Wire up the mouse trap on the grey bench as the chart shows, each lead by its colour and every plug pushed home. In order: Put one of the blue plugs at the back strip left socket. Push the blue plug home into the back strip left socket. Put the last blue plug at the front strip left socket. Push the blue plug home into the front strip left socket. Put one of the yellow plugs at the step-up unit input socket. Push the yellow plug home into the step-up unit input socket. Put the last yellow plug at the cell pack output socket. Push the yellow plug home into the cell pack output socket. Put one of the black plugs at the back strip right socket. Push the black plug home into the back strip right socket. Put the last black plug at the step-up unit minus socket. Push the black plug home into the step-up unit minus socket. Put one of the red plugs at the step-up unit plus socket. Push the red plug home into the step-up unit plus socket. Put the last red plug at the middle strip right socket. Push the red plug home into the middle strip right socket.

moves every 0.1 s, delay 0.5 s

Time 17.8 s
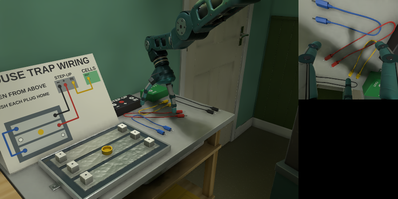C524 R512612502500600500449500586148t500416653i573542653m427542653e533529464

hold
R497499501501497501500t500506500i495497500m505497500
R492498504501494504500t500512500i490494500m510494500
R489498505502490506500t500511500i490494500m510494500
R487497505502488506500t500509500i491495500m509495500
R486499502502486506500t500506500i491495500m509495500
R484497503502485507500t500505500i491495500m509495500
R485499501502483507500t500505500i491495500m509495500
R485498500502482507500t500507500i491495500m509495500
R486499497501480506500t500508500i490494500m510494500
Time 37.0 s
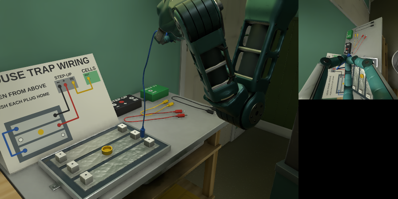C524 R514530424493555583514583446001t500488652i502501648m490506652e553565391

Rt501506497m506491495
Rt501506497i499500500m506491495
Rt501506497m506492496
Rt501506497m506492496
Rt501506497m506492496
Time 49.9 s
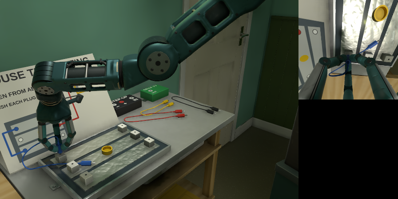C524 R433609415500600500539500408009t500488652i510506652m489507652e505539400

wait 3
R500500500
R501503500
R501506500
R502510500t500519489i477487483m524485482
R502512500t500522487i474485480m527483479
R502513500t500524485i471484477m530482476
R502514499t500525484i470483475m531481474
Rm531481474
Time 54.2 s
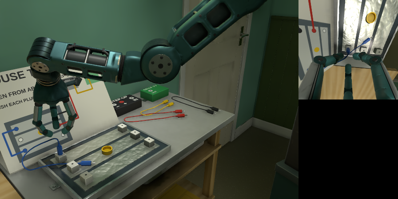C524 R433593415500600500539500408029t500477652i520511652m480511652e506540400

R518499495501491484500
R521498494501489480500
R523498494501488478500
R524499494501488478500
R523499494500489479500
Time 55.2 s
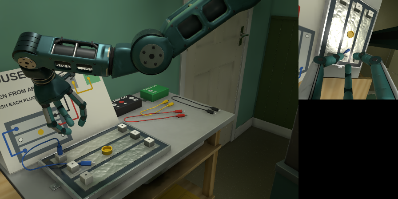C524 R447590412539592508555484418029t500477652i520511652m480511652e501535398

hold
hold
R500502500
R500508500e501509500
R500516500e501518500
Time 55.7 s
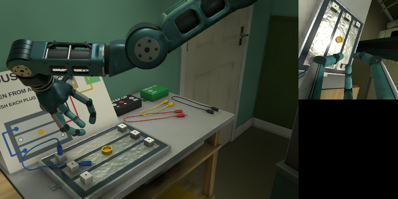C524 R455589411556582513559471425029t500477652i520511652m480511652e498531396

R500523500e500524500
R499527501e500523500
R499529500e499523500
R500526500e500523500
R500523500e501524500
R500520500e501525500
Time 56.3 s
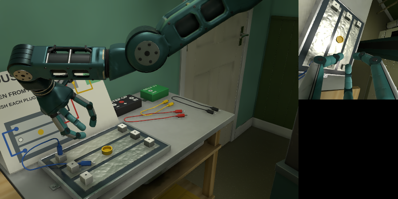C524 R455593411556582513559471425029t500477652i520511652m480511652e498534396

R500515500e502524500
R500507500e502513500
hold
hold
R501501500
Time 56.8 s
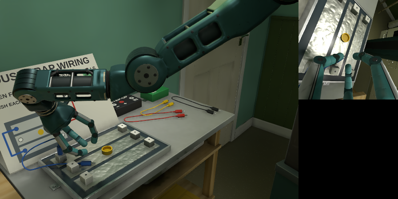C524 R454606411556582513559471425029t500477652i520511652m480511652e498546396

hold
R501502500
R503507496
R505513493
R504516494
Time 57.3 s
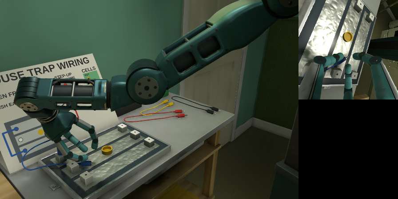C524 R454610411556582513559472425029t500477652i520511652m480511652e498552396

R502515498
R500511500
R500508501
R500505500499500501500
Rt500498501
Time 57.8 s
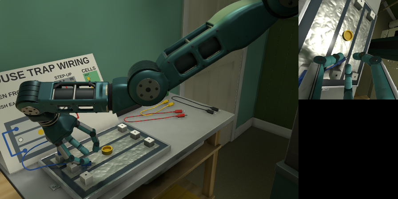C524 R455613409556582513559471425029t500477652i520511652m480511652e499553395

Rt500497501
Rm499501501
Rt500500501i498499500m501499500
Rt500502501i496498500m503498500
hold
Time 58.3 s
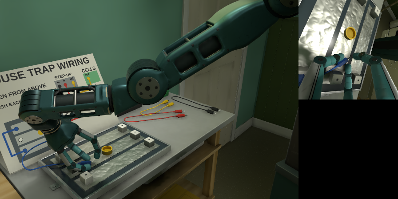C524 R456617409556582513559472425028t500479652i520511652m481511652e498552395

Rt500503501i496498500m503498501
Rt500503501i496498500m503498501
Rt500503501i496498500m503498501
Rt500498501i496498500m499500500
Ri496498500
Ri496498500
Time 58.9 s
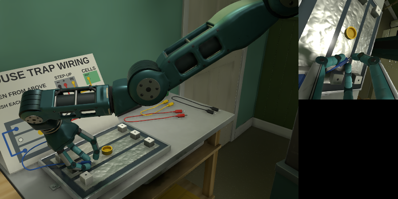C524 R455617409555582513560472425020t500483651i516509652m484509652e498552395

Ri496498500
Ri496498500
Ri496497500
Ri496497500
Rt500508496i489493492m511494494
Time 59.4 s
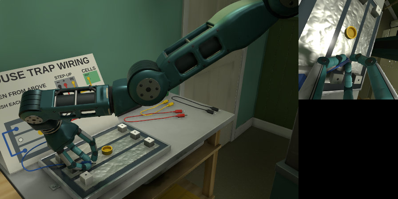C524 R455617409555582513560472425014t500485652i511506652m485508652e498552395

Rt500518490i478487481m523487485
Rt500525484i470483471m530482476
Rt500521487i473484475m527484479
R499500500i476486479
R500498501500499500500i479488483m527484478
R504497503500498500500m527484478
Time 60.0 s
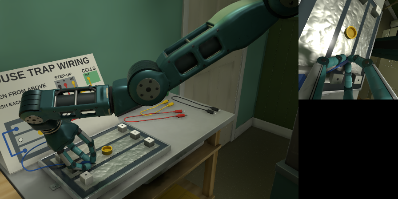C524 R456618409555582513560472425009t500485651i506503653m486508651e498552395

R509496505500497500500t500518490i479488482m525486481
R514497506500496500500t500513493i485491488m519489487
R516499507500495500500
R515502507500496499500
R512505506500497499500
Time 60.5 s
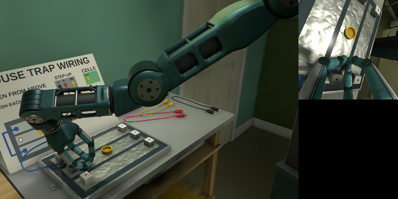C524 R456617409555582513560471425000t500489649i501500648m489506650e499553395

hold
R502502501500499500500
hold
Rt500516491i482489485m522487484
Rt500513493i485491488m518489487
